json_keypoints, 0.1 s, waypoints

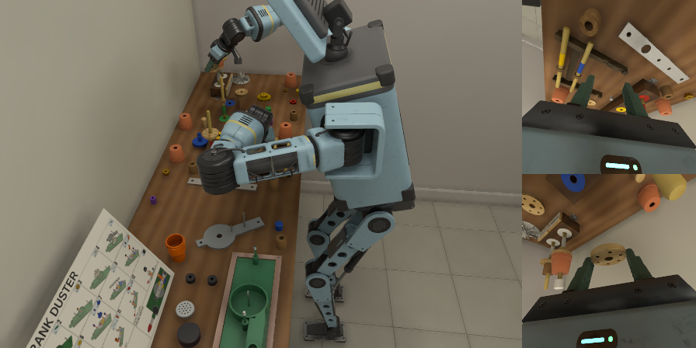R 549 -434 1061, 53 -23 -82, 39 92 -1, 59. L 315 -11 947, 11 -35 -93, 95 31 0, 51. Base. Camera 134 1165 1877, 10 -75 -65, -99 -12 -2
{"right": {"points": [486.0, -406.5, 1159.1, 533.8, -470.4, 1061.2, 564.6, -397.8, 1060.6]}, "left": {"points": [300.9, 30.4, 1059.2, 348.5, -0.2, 947.5, 280.7, -22.5, 947.5]}, "base": [0.0, 0.0, 0.000]}

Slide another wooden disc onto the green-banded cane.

{"right": {"points": [444.0, -346.8, 1200.7, 501.2, -400.7, 1102.6, 520.1, -328.2, 1102.4]}, "left": {"points": [262.1, 44.3, 1026.0, 299.8, 12.5, 911.0, 228.6, 7.6, 911.1]}, "base": [-0.2, -0.1, 0.000]}
